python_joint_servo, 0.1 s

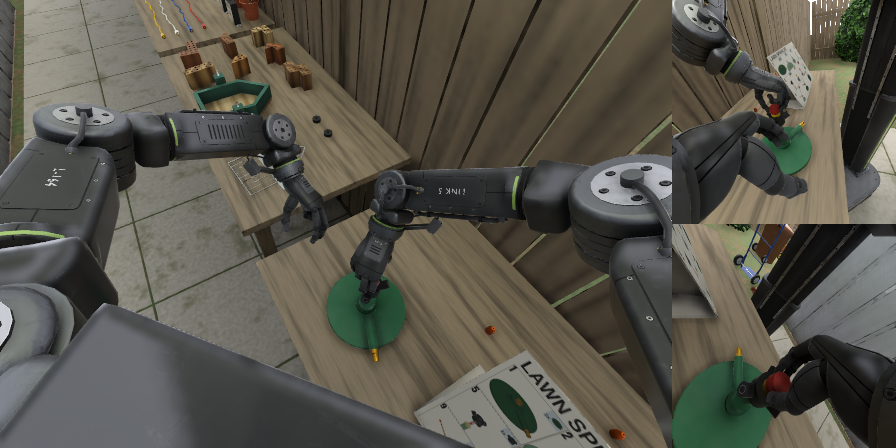R joints 85 1 -124 73 -46 68 63, 383 37 188, 1 0 -100, -98 17 -1, 22, tips 13 20 104, 20 54 105, 6 55 105, -9 33 52, -18 33 47. L joints 74 47 -103 77 132 -76 -68, 419 210 225, -51 4 -86, 8 100 0, 53, tips 13 -6 105, 20 -72 105, 5 -72 105, -8 -34 55, -18 -33 50. Torso joints 911. Base. Camera 121 26 769, 52 18 -83, 33 -94 0
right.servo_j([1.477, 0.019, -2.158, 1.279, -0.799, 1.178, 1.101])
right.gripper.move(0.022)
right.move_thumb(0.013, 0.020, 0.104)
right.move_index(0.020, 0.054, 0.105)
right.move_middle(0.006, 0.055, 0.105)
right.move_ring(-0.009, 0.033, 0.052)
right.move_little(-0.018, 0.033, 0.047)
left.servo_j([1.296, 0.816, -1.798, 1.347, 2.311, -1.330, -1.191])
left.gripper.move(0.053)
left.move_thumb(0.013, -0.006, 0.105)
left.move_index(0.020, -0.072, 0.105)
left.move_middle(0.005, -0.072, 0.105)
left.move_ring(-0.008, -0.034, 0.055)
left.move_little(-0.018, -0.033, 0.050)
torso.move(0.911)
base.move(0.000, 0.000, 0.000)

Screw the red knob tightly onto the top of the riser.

right.servo_j([1.463, 0.198, -2.117, 1.464, -0.836, 0.866, 1.511])
right.gripper.move(0.007)
right.move_thumb(0.014, 0.031, 0.102)
right.move_index(0.019, 0.047, 0.103)
right.move_middle(0.005, 0.046, 0.102)
right.move_ring(-0.009, 0.033, 0.050)
right.move_little(-0.017, 0.033, 0.046)
left.servo_j([1.295, 0.813, -1.798, 1.342, 2.311, -1.330, -1.193])
left.move_thumb(0.014, -0.006, 0.105)
left.move_index(0.020, -0.073, 0.105)
left.move_little(-0.017, -0.033, 0.050)
torso.move(0.912)
